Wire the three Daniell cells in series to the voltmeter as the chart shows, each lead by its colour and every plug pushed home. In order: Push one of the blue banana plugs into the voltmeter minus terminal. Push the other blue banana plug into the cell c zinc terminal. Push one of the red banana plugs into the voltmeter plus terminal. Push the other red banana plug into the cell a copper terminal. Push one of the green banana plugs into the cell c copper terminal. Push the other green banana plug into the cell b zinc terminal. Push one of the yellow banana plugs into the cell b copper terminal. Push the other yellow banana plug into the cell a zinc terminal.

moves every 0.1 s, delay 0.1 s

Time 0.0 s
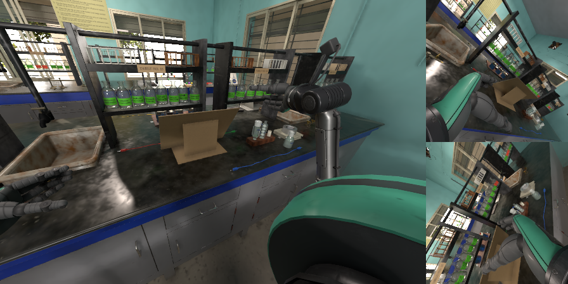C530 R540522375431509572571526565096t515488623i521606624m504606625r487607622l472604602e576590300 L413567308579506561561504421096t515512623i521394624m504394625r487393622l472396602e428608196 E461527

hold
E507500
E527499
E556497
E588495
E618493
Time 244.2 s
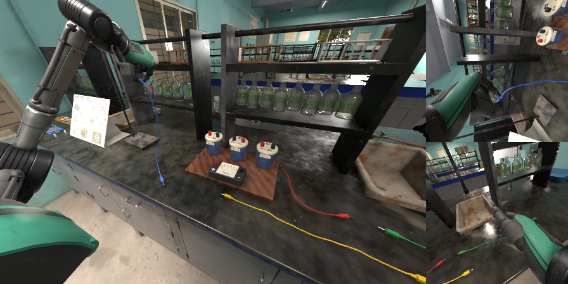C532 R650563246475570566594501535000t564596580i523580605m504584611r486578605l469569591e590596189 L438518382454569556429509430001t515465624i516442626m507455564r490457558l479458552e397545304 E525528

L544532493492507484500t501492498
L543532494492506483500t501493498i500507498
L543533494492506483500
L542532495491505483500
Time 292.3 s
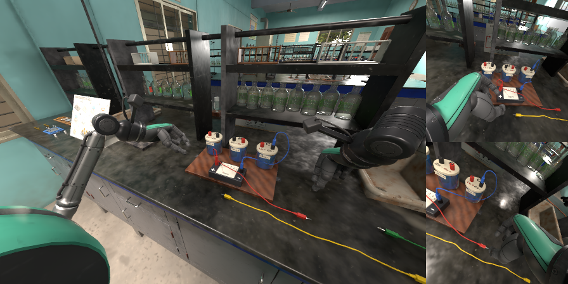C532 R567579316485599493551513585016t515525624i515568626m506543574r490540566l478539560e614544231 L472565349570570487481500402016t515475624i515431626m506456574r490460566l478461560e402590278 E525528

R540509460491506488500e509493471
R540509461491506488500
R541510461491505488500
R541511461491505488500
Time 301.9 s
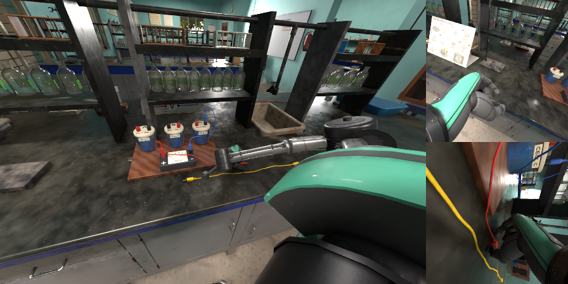C536 R534617366569571517476500597015t515525624i515568626m506543574r490540566l478539560e584546321 L375564256541570558582500443016t515475624i515431626m506456574r490460566l478461560e411589163 E459533

hold
R500500500
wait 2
Rt500507500i500494500
hold
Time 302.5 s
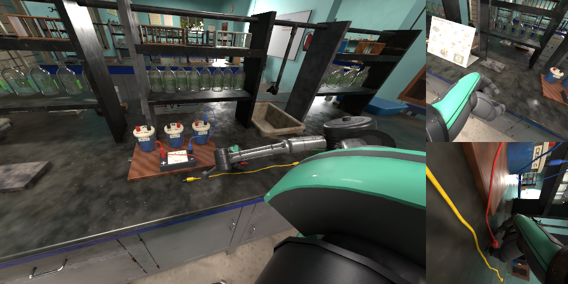C536 R533617366569571517476500597016t515525625i515568626m506543574r490540566l478539560e583546321 L375564256541570558582500443016t515475624i515431626m506456574r490460566l478461560e411589163 E459533

Rt500507499i500493499
Rt501506499i501493499
Rt500505500
Ri500496500
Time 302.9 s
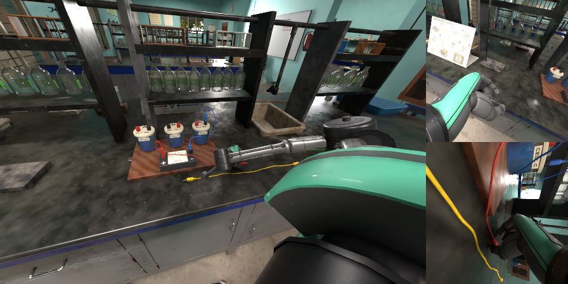C536 R533617366569571517476500597003t515533624i516560625m506543574r490540566l478539560e583546321 L375564256541570558582500443016t515475624i515431626m506456574r490460566l478461560e411589163 E459533

Rt500504500i500496500
Rt500505500i500496501
Rt500505500i500495500
Rt501504498i501496498
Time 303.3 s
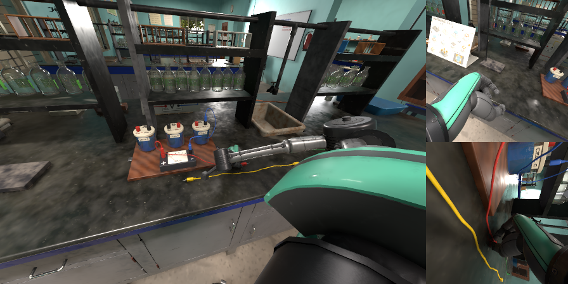C536 R533617366569571517476500597000t515537625i516556626m506543574r490540566l478539560e583546321 L375564256541570558582500443016t515475624i515431626m506456574r490460566l478461560e411589163 E459533

Rt501508497i501492496m500500497r500501498l501500498
Rt501509497i502491497r500500497
Ri501492498m500500497l501500497
Rm500500497r500500497
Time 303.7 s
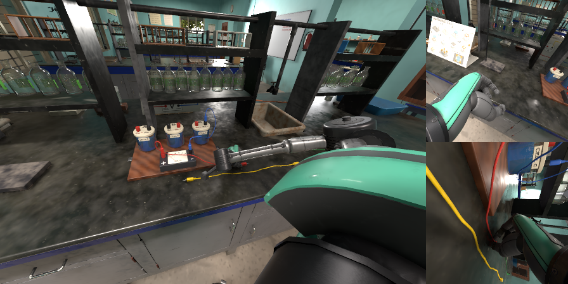C536 R533617366569571517476500597000t515539624i516555625m506543572r490540564l479539558e583546321 L375564256541570558582500443016t515475624i515431626m506456574r490460566l478461560e411589163 E459533

Rt501509498i501491498m500500497l500500498
Ri501492498m500500497r500501498l500501498
Rm500501498r500501498
hold
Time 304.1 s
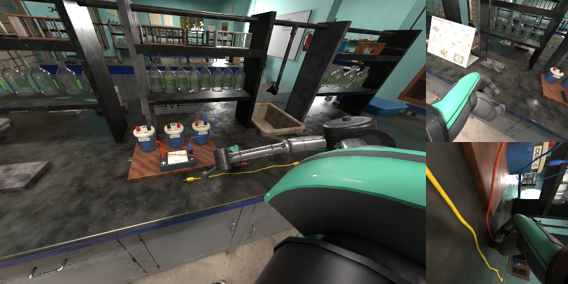C536 R533617366569571517476500597000t515539625i516555626m506543568r490540561l479539555e583546321 L375564256541570558582500443016t515475624i515431626m506456574r490460566l478461560e411589163 E459533

Rt501504498i501496498m500500501r500500501
Rt501494499i500505499m500500504r500500502l500499502
Rt500488500i499513500m500500503l501498503
Rt500487500i499513500m500500502r500500502
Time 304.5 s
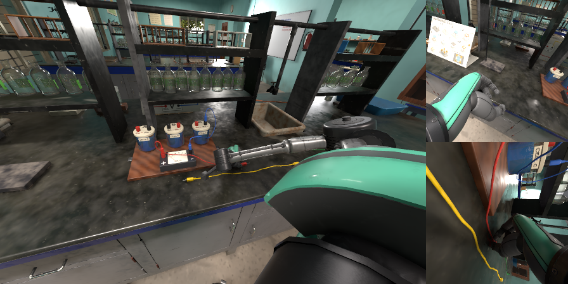C536 R533617366569571517476500597000t515536624i516557625m506544570r490541562l479539556e583546321 L375564256541570558582500443016t515475624i515431626m506456574r490460566l478461560e411589163 E459533

Ri499512499m500500502r500500502l500500502
Rt500496500i499505499m500500502r500500502
Ri499501500m500500502r500500502
Ri500499501m500500502r500500502l500500501
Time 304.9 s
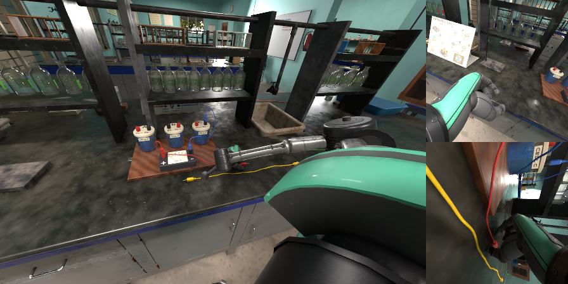C536 R533617366569571517476500597017t515525625i515570625m506544572r490541564l478539558e583546321 L375564256541570558582500443016t515475624i515431626m506456574r490460566l478461560e411589163 E459533

R502497500i500498500
R504495501
R504496501
hold
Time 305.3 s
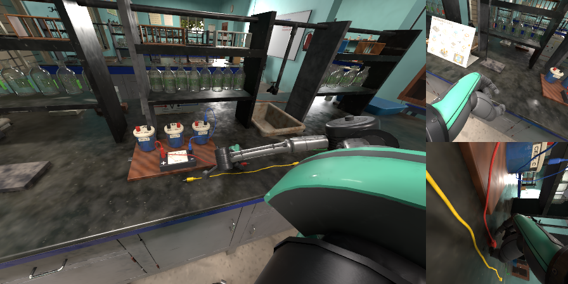C536 R534616366569571517476500597017t515525625i515569625m506544574r490541566l478539559e584545321 L375564256541570558582500443016t515475624i515431626m506456574r490460566l478461560e411589163 E459533

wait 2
R501500500
R503499501
R505500501
R505500501
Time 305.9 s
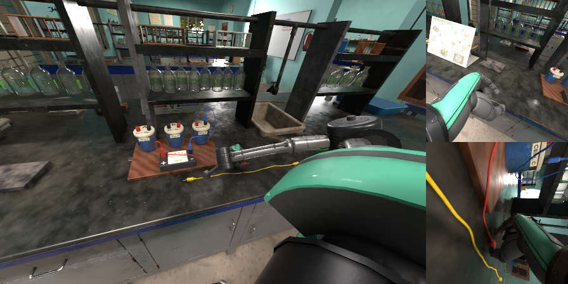C536 R535616366569571517476500597017t515525625i515569625m506544574r490541566l478539559e585545320 L375564256541570558582500443016t515475624i515431626m506456574r490460566l478461560e411589163 E459533

R504501500
R503502500
R501504500
R500504500
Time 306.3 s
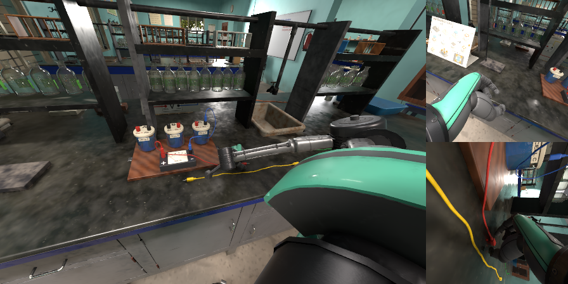C536 R537616367569571517476500597017t515525625i515569625m506544574r490541566l478539559e586544319 L375564256541570558582500443016t515475624i515431626m506456574r490460566l478461560e411589163 E459533

R500504500
R500500500
R501499500t502501500
hold
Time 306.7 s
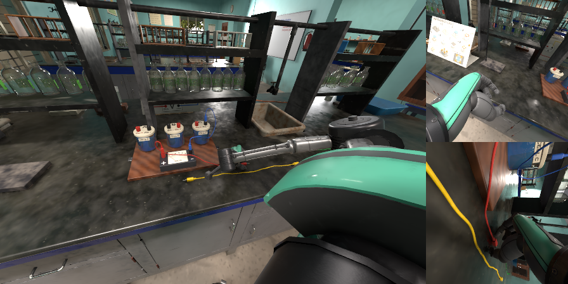C536 R537617367569571517476500597016t514525625i515569625m506544574r490541566l478539559e585545320 L375564256541570558582500443016t515475624i515431626m506456574r490460566l478461560e411589163 E459533

hold
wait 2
Rt501503499i500499500
Rt500506500i500496500
hold
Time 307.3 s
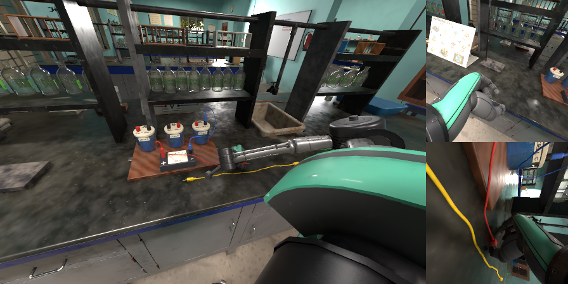C536 R537617367569571517476500597015t515527624i515568625m506544574r490541566l478539559e586544320 L375564256541570558582500443016t515475624i515431626m506456574r490460566l478461560e411589163 E459533

Rt500504500i500495500
Rt500505500i500495500
Rt500505500i500495500
Ri501495500
